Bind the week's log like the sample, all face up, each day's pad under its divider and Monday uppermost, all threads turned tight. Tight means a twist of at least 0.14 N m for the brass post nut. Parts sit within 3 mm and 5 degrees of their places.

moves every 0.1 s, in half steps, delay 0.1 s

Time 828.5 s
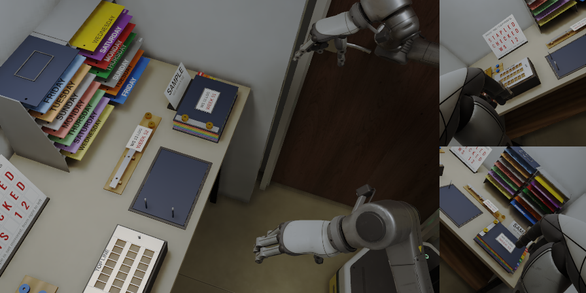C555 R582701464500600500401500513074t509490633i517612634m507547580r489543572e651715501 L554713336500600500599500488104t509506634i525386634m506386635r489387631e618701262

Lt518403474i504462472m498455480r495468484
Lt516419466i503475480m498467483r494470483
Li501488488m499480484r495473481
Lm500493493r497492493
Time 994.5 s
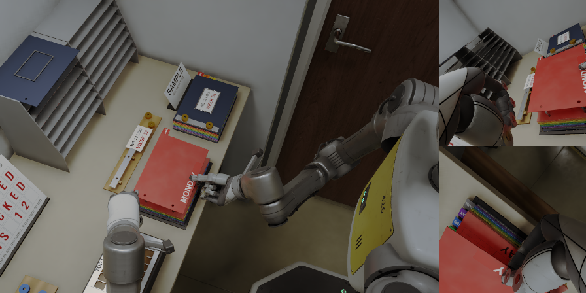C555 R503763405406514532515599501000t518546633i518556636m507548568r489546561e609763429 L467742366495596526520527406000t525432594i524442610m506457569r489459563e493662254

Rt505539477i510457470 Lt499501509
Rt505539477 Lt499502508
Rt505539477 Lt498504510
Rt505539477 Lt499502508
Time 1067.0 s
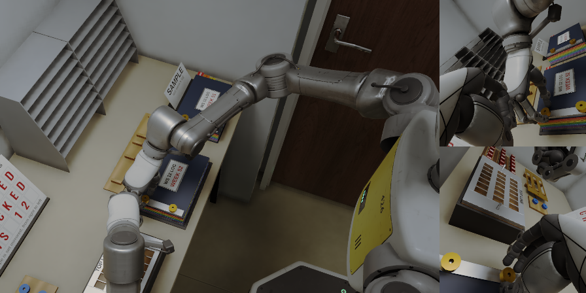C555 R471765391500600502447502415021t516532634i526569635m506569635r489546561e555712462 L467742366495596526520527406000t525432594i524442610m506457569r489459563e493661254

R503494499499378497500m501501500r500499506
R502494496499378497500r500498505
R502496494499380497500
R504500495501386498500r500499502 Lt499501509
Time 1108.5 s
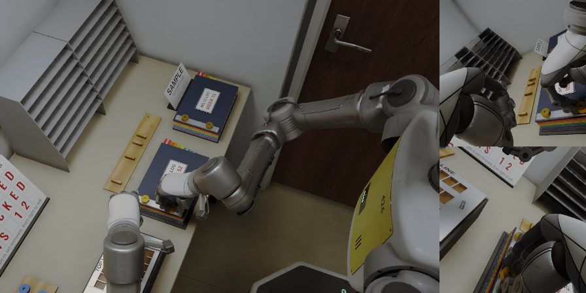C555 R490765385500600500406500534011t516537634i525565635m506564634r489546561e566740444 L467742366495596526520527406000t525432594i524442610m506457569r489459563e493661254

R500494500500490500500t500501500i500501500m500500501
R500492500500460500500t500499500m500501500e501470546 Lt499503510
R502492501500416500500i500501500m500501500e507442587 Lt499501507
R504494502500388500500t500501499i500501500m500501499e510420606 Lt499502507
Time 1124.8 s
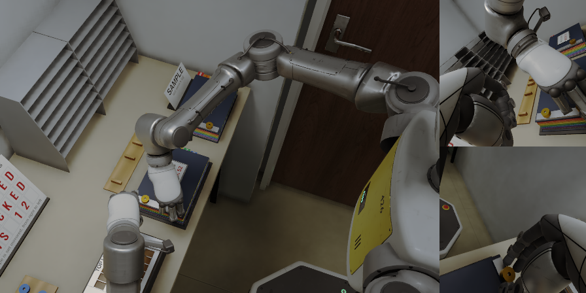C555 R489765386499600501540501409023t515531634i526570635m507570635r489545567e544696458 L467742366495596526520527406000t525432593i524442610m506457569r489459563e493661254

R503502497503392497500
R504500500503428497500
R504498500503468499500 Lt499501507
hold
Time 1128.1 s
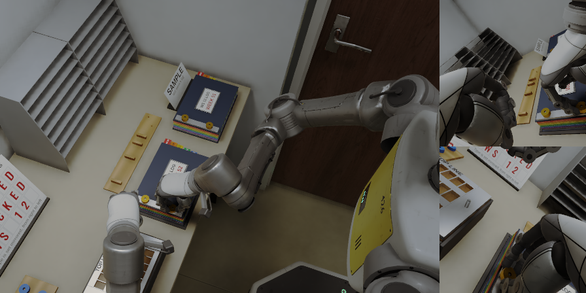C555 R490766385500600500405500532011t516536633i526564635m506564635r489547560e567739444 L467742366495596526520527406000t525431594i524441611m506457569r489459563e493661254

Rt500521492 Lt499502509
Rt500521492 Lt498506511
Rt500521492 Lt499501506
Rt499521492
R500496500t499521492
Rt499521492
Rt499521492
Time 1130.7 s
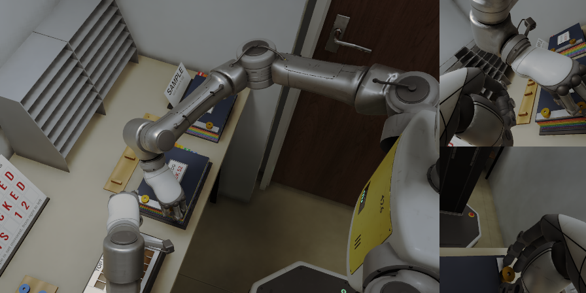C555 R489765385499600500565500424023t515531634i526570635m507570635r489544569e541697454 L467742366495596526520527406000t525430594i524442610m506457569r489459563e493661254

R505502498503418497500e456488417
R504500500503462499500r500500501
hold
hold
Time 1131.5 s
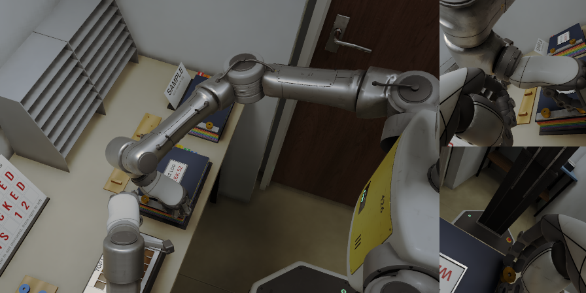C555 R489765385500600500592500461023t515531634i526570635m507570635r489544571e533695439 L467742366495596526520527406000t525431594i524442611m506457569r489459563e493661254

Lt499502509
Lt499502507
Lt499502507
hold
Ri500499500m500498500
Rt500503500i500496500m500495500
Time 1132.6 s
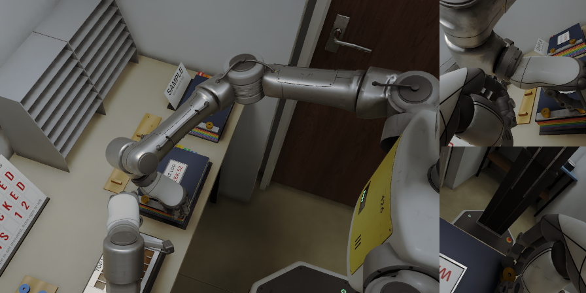C555 R489766385500600500592500461015t516534634i526566635m507565635r489544571e533695439 L467742366495596526520527406000t525431594i524442610m506457569r489459563e493661254

Rt502523492i498490496m500490495
R502498501500506500500t502523491r500500497 Lt499502507
R504496502500528500500t502523491i498488496m499489495r500500497
R504496502500556500500t502523491i498487496m499488495r500500497 Lt498505511
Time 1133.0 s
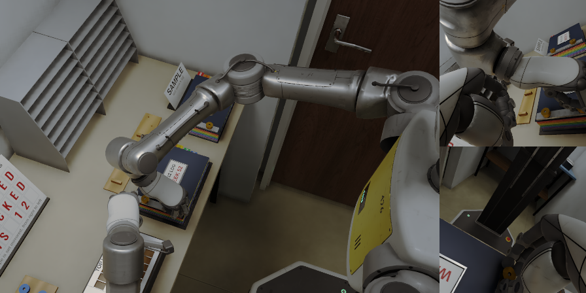C555 R489766385500600501591500458012t516536633i526565635m507564635r489544568e533695439 L467742366495596526520527406000t525431593i524442610m506457569r489459563e493661254

R506496502499588502500t502524491r500500497e538514570 Lt499501510
R506498502499610502500t502525490r500501497 Lt499502510
R504498502499618502500t502525490r500501497e567510595 Lt499501507
R504498502499620502500t502523491i497489496m499489495r500501497
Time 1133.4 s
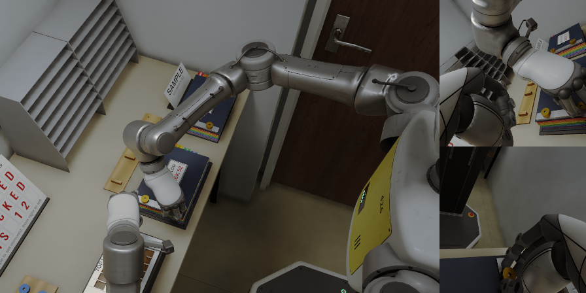C555 R489766385500600502545501411012t516536633i526564635m507563635r489544564e541697453 L467742366495596526520527406000t525431594i524442610m506457569r489459563e493661254

R504498502499616502500t502522492m499490495r500501497
R506498502497610503500t501520493i497490497e571534558
R504498500497608503500t501520493i498490496m500490496r500501498e571568533
R505498498498608504500t501519493m500491496r500501499 Lt499502510
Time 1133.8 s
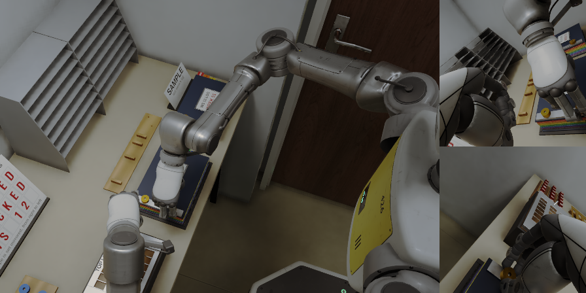C555 R489766385501600502465502406012t516536633i526565635m506563635r489545561e556700469 L467742366495596526520527406000t525431594i524442610m506457569r489459563e493661253

R505498498498612504500t501519493 Lt499502509
R503498497500616504500t501519494 Lt499504509
R503498497501620503500t501521492i498489496m499490495 Lt499503507
R503498497501622503500t501522492m499489495
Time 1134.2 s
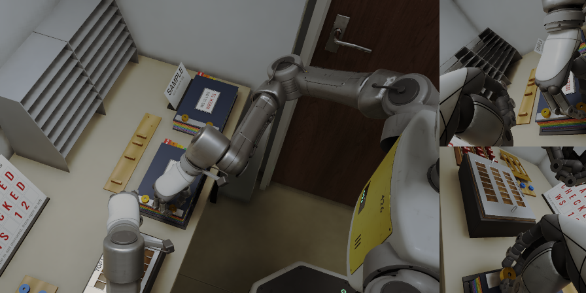C555 R490766385501600500404501471012t516536634i526565635m506564635r489546560e568726462 L467742366495596526520527406000t525431594i524442610m506457569r489459563e493661254

R502496496501608503500t501522492 Lt499502507
R501496498504584502500t501522492
R503496499504552502500t501522491 Lt499501508
R503496499502522501500t501523491
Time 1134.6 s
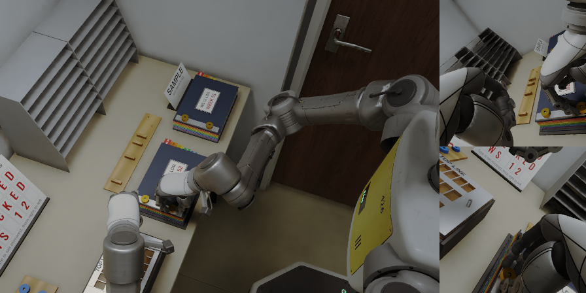C555 R490766385500600500405500532012t516536633i526565635m506563635r489546560e566739445 L467742366495596526520527406000t525431593i524442609m506457569r489459563e493661254

Rt501522491 Lt499502510
Rt501522492 Lt499502509
Rt501520493i498490497m500490496 Lt499502508
R503496499502496501500t500509497i499496498m500496498 Lt499502507
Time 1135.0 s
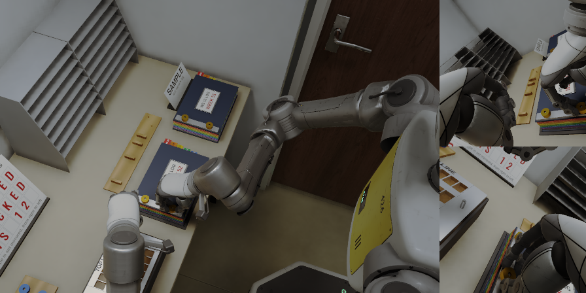C555 R490766385500600500406500534011t516536633i526565635m506563635r489546560e566739444 L467742366495596526520527406000t525431593i524442610m506457569r489459563e493661254

R503494499502490501500t500500499i500501500m500500499
R502494501500456500500t500499500m500501500e504470547 Lt499501507
R502492501498414499500i500501500
R503494503498386499500t500499500i500501500m500501500
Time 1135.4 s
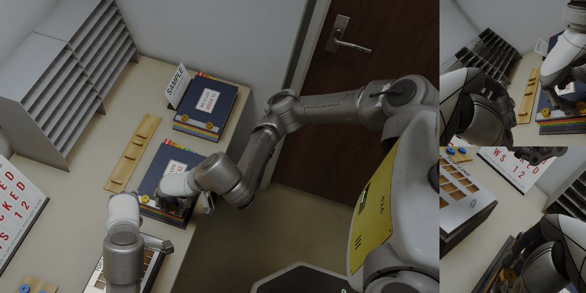C555 R490765385500600501401500512015t516534633i526565635m506565635r489546560e566737448 L467742366495596526520527406000t525431593i524442610m506457569r489459563e493661254

R504496502498378499500t500499500i500502500
R503498503498378499500t500498500i500503500m500502499
R501496503496382498500
R501496503496386498500t500499500
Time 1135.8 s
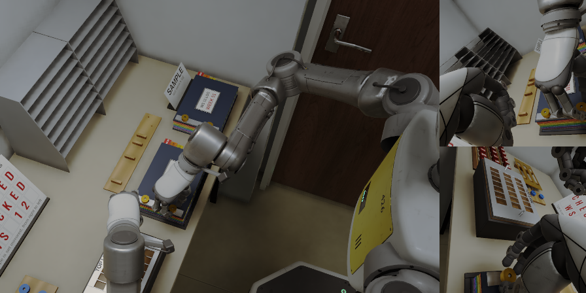C555 R490765385500600502427502432019t516533633i526568635m506567635r489546560e566718467 L467742366495596526520527406000t525431593i524442610m506457569r489459563e493662254

R498496504496392498500
R498496504498392499500m500502500r500498505
R500494500499386497500t500499501i499501501m501502501r500497507
R502494496499380497500r500497507
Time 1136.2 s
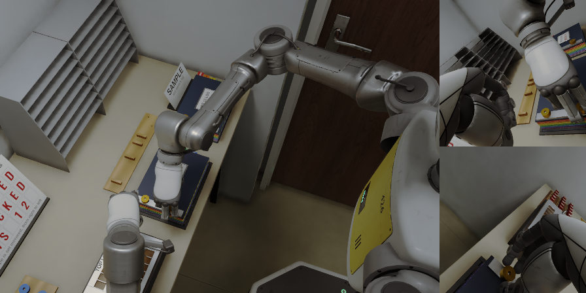C555 R489765386499600502498502400020t516532633i526569635m506569635r489545562e553697468 L467742366495596526520527406000t525431593i524442610m506457569r489459563e493661254

R504496495499378497500r500499505
R503498497500380496500r500500504
R503500497502386496500
R503502497501406498500r500500502
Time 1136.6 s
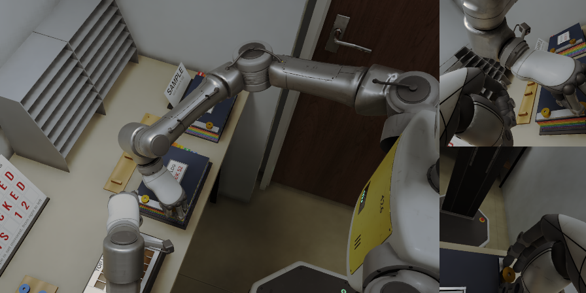C555 R489765385499600500581500441023t515531634i525570636m507570636r489543570e536696445 L467742366495596526520527406000t525431593i524442610m506457569r489459563e493661254

R504500500503448499500
Rr500500501
hold
hold
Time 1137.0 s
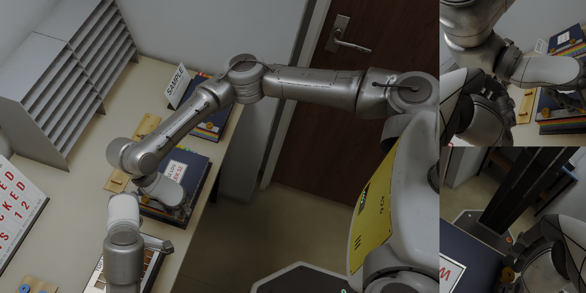C555 R489765385500600500592500461023t515531634i525570636m507570636r489543571e533695439 L467742366495596526520527406000t525431593i524442610m506457569r489459563e493661254

hold
Rt500502500i500498500m500499500
Rt501505500i500494500m500495500
Rt501505500
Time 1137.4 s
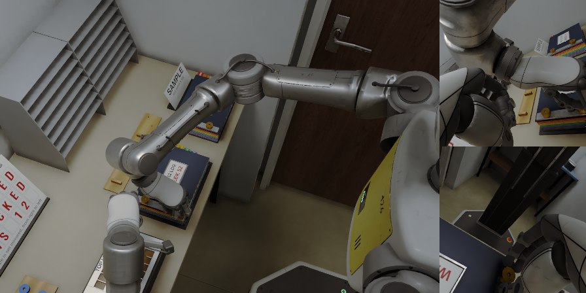C555 R489766385500600501592500461021t515532634i525569636m507569636r489543571e533695439 L467742366495596526520527406000t525431593i524442610m506457569r489459563e493661254

Rt500502500i500498500m500499500
Rt501511497i499495498m500497498r500500499
Rt502520493i498490496m500493496r500500497
R504498502500502500500t502524491i498488495m500491495
R504498502500522500500t502524491i498488495m499491496r500500497e504498510
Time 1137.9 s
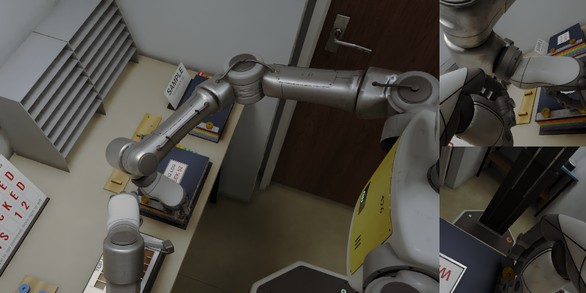C555 R489766385500600501592500461014t516535634i525566636m507565634r489543570e533695439 L467742366495596526520527406000t525431593i524442610m506457569r489459563e493661254

R504498502500548500500t502525490i498487495r500500497
R505498504499578502500t502525490m499491496r500500497
R505498504499604502500t502526489i498486495r500500497e553512587
R505498504497618501500t502525490r500501497
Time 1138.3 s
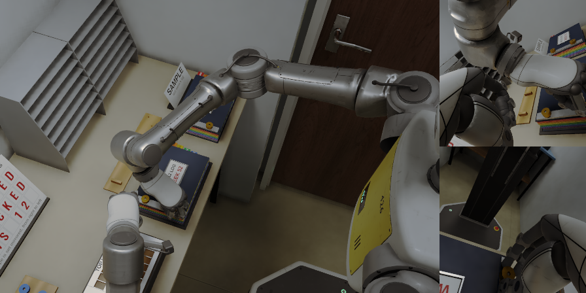C555 R489766385500600501575501434012t516536634i526566635m506563634r489543566e537696447 L467742366495596526520527406000t525431593i524442609m506457569r489459563e493661254

R506498502497620501500t502524490r500501497
R506498502497618501500t502524490i497487495r500501497
R506498500497614501500t502523491m500493497e569524563
R508498497497610501500t501522491r500501498e579584535
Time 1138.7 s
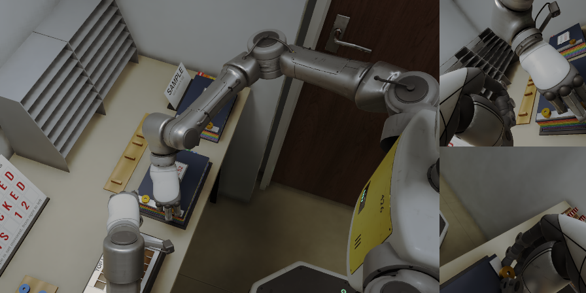C555 R489766385501600502500502400011t516537634i527566635m506563633r489544563e551697465 L467742366495596526520527406000t525431593i524442609m506457569r489459563e493661253

R506498496497612503500t501521492m500495498e582624506
R506498496498616504500t501522492r500502499
R505498493500620504500t501522491
R503498493501622503500t501522491
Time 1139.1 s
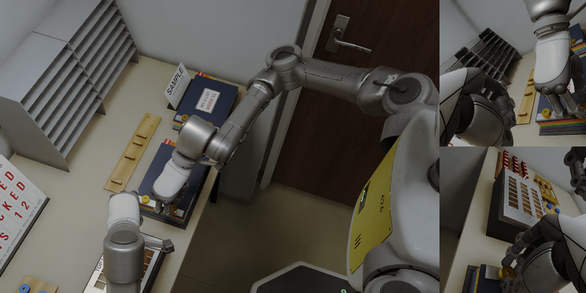C555 R490766386501600501428502430011t516537633i527566635m506562633r489546561e566717468 L467742366495596526520527406000t525431593i524442610m506457569r489459563e493661253

R500496494499622502500t501522491
R500496494501610503500t501523491
R500496496501590503500t501524490m500493497e479544415
R500498500501560503500t501524491m500491496
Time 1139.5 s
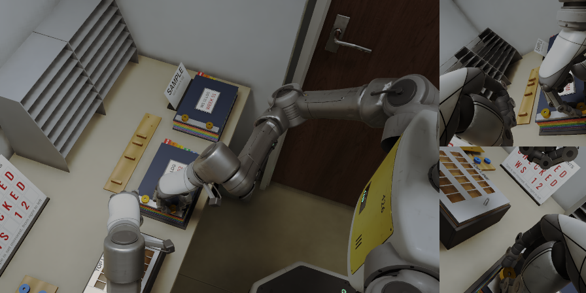C555 R490766385501600500400501507011t516537633i527564635m506565634r489547560e569737450 L467742366495596526520527406000t525431593i524442610m506457569r489459563e493661254

R499498502502528501500t501524490m500488495
R501496503502508501500t501525490i497489496m500486494
Rt501525490i497490497
Rt501525490
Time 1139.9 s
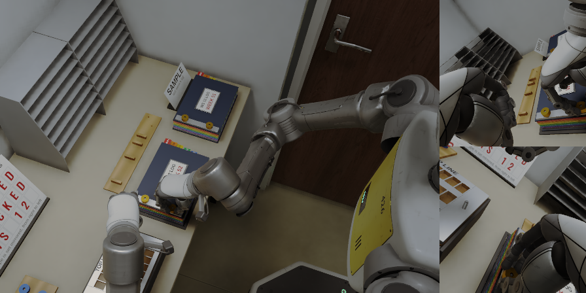C555 R490766384500600500406500533010t517538633i526562634m506567635r489547560e567740443 L467742366495596526520527406000t525431593i524442610m506457569r489459563e493661254

Rt500513496i499495498m500492497
Rt500499500i500500499m500499500
Ri500501499m500501500
Lt499501508
R503498503t500500499i500501500m500501500
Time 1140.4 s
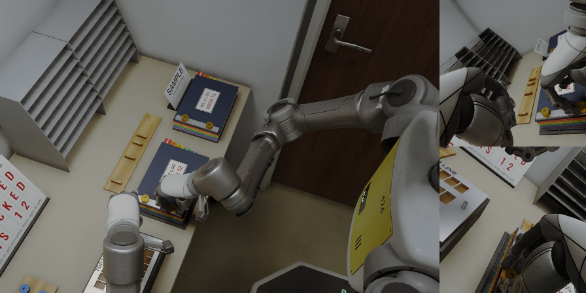C555 R490766384500600500406500533014t516535634i526563634m506568635r489547560e567740443 L467742366495596526520527406000t525431593i524442610m506457569r489459563e493661254

Ri500501500m500501500
Rt500498500i500502500m500503500
hold
R502494501500498500500m500501500
R502486501500490500500m500499500
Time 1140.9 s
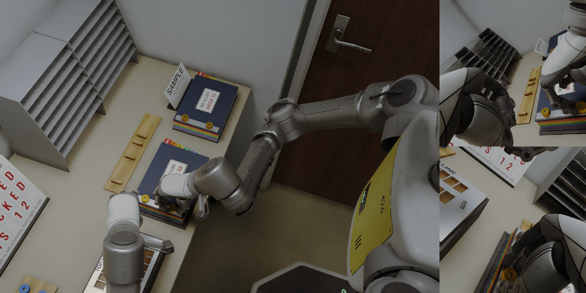C555 R490765385500600500406500533019t516533633i526566634m506571635r489547560e567740443 L467742366495596526520527406000t525431593i524442610m506457569r489459563e493661254

R499480502500474500500m500498500
R491476505500452500500t500499500i500501500m500499500r500499503e495460554
R476480512500438500500i500502500r500498506
R456488518498432499500t500498501i500503501m501501500r500497507
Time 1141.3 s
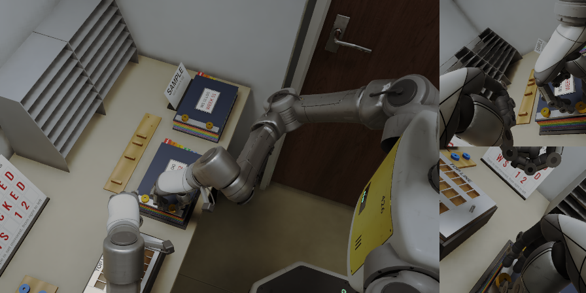C555 R488762385500600501400500509019t516533633i526567634m506569635r489546562e566736449 L467742366495596526520527406000t525431593i524442610m506457569r489459563e493662254

R441496521498432499500r500498507
R434498525497432501500i499502501r500499505 Lt499502507
R441498523497432501500
R456502517497432501500 Lt499502508
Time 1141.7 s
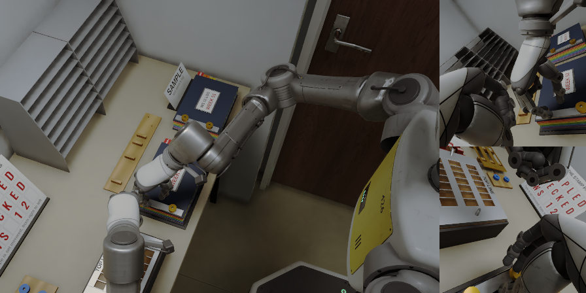C555 R474762390501600501411501455023t515531634i526570635m507570635r489543570e561719462 L467742366495596526520527406000t525431593i524442609m506457569r489459563e493661254

R476508510497440501500r500500501
R491514505497454501500
R499514502497468501500
R502514501497482501500
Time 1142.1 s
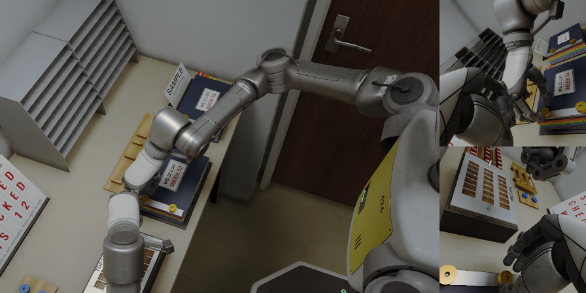C555 R471764391500600501430501428023t515531634i525570635m507570635r489543571e557711464 L467742366495596526520527406000t525431593i524442609m506457569r489459563e493661254

R502508501500492500500
hold
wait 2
Rt501504500i500497500m500497500
Rt501506500i500495500m500496500
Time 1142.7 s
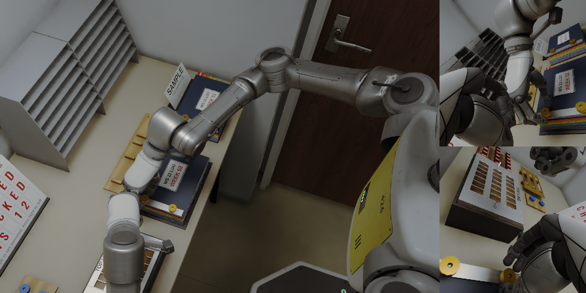C555 R471766391500600501435501424023t515531634i525570635m507570635r489543571e556710463 L467742366495596526520527406000t525431593i524442609m506457569r489459563e493661254

Rm500496500
Rt500500499i500495500m500495500
Rt500502499i500498500m499500500 Lt499501508
Rt502516495i499494498m499494497r500500499 Lt499501507
Rt504531488i498488495m499488494r500500497
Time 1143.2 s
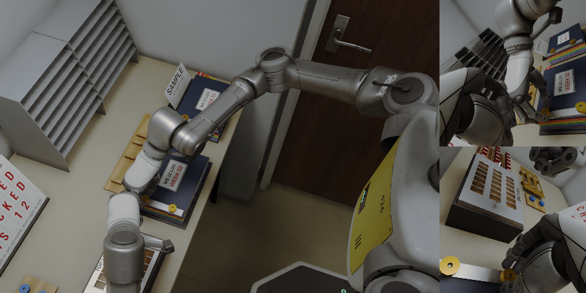C555 R471766391500600501435501424016t516533634i525564636m507566635r489543571e556711463 L467742366495596526520527406000t525431593i524442610m506457569r489459563e493661254

Rt505540481i497483492m499483491
R503496499499504502500t505538482r500500497
R503496499499510502500t504537483r500500497 Lt499501510
R501496498500518500500t504536483m500485493r500500497
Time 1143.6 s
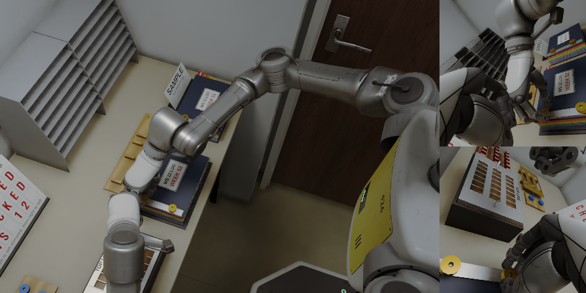C555 R471766392500600500432500426010t516537634i525563635m505564634r489544567e557712464 L467742366495596526520527406000t525431593i524442610m506457569r489459563e493661254

R501496498500528500500t504536483i497483493r500500497
R501496498499538502500t504536483r500501497
R501496498499546502500t503535483m501486493r500501497
R501496498500552500500t503534484i496485493r500501497 Lt499503508
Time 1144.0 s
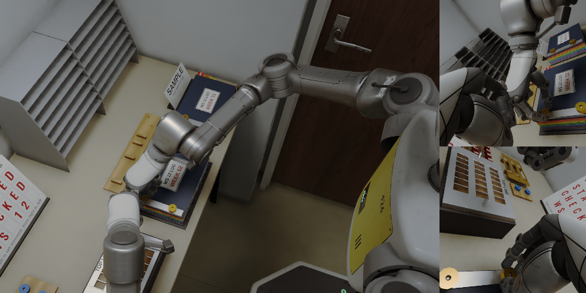C555 R471766392500600500419500442010t516537634i526563635m505564634r489544564e559715463 L467742366495596526520527406000t525431594i524442610m506457569r489459563e493661254

R501498498500554500500t503533485i496485494m501487494e505538472 Lt499503510
R501498498501554503500t503532485i497486494r500501498 Lt498505511
R499498502502554501500t502532486i498488496m499484493 Lt498505511
R498496504500548500500t502532486i498490496m499483492r500501499
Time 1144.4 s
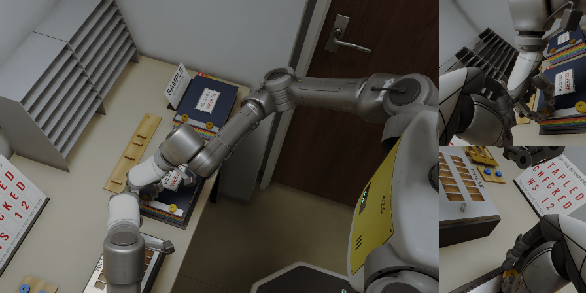C555 R471766391500600500403500475009t517538633i526560634m507567635r489545561e561724458 L467742366495596526520527406000t525431594i524442610m506457569r489459563e493661254

R498496504500538500500t502531486i497492496r500501499
R500498506502526501500t502530487i498493497
R500498506t502529487i498494497
Rt502529487 Lt499501509
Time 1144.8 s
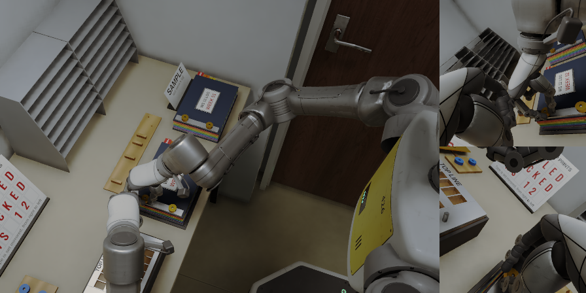C555 R471766390500600500400500498009t517538634i525558633m508568635r489546560e561729451 L467742366495596526520527406000t525431593i524442610m506457569r489459563e493661254

Rt502529487
Rt502529487i498495498 Lt499504509
R500496506500512500500t502529487m498481491
R500496506500530500500t502529487
R501498509499540502500t501529487
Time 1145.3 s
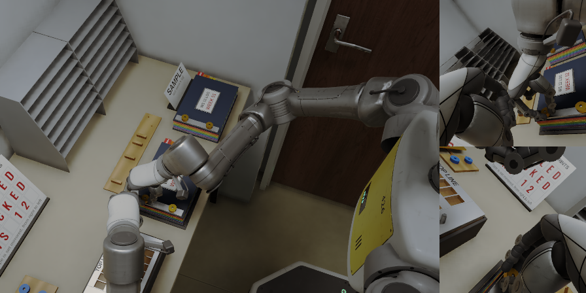C555 R471766390501600500400501503009t517538634i525558633m508568635r489546560e560729451 L467742366495596526520527406000t525431593i524442610m506457569r489459563e493661254

R501498509502542501500t501528488e490514468
R502498512502534501500t501527488i499496498m497480490e488506476 Lt499501508
Rt501527488m497479490 Lt499502508
Rt501526488m497478489 Lt498504510
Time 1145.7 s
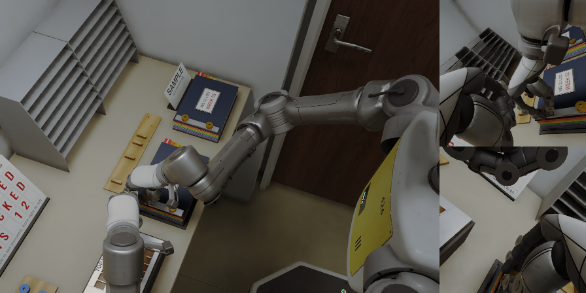C555 R470765389499600499404500528005t517541633i524556632m507569635r489546560e559733444 L467742366495596526520527406000t525431593i524442610m506457569r489459563e493661254

Rt501527488 Lt499501509
Rt500527487m498477488 Lt499502507
Rt500514495i500499500m501488495
Rt500499500i500499500m503500500 Lt498503511
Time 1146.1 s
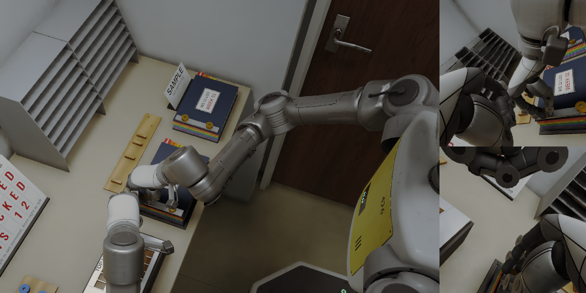C555 R471765390500600499404500528003t517542632i524556632m501567635r489546560e559733444 L467742366495596526520527406000t525431593i524442610m506457569r489459563e492661254

Ri500500499m505502501 Lt499502511
Rt499497501i500501500m502502501 Lt499502509
Rm501502500 Lt498505511
Rt500498500i500502500m501502500
Rt499495500i500505500m500505499
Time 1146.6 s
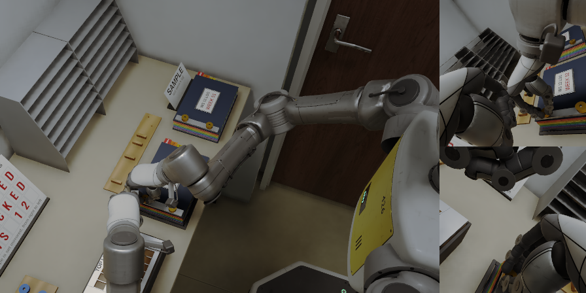C555 R471765390499600500404500528007t517540633i525557632m507570636r489546560e559732444 L467742366495596526520527406000t525432594i524442610m506457569r489459563e492661254

Rt499494500i500506500m500504500 Lt499501506
Rt499493501i499505501m500502500
Ri499504501m500499500 Lt499501507
R505498504501498498500t499494502i501511504r500497511
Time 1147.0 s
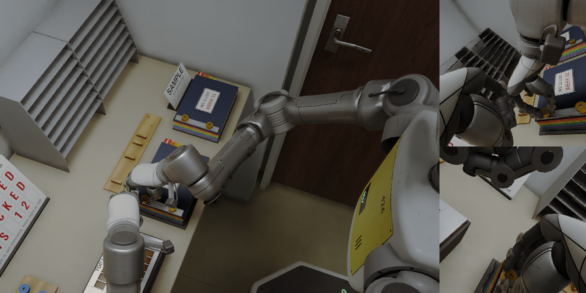C555 R470765391499600500404500529017t516534633i524561632m507574635r489546560e559733444 L467742366495596526520527406000t525432593i524442610m506457569r489459563e492661254

R505490504501492498500t499498501i501510503
R507482503500476500500t500504500i501505502m500498499r500498509 Lt499501508
R513476499500454500500t500501500i501501500m500498500r500500503
R528480494500440500500t500499500r500500501 Lt499501507
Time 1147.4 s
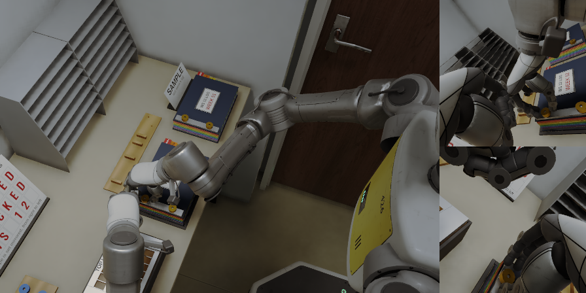C555 R471763391500600500401500516021t516533634i525570635m507572635r489543570e560730449 L467742366495596526520527406000t525431593i524442610m506457569r489459563e493661254

R548488488500436500500i500501501 Lt499501508
R564496481498434499500
R572500478498434499500e528470557
R564502481498434499500
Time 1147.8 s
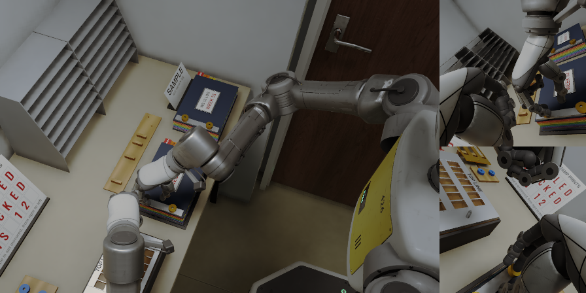C555 R480761388500600501403500476024t515531634i526571636m507571635r489543571e564726458 L467742366495596526520527406000t525431593i524442610m506457569r489459563e493661254

R547504485498434499500
R527508492498442499500
R512516498498456499500
R504518500498470499500 Lt499502507
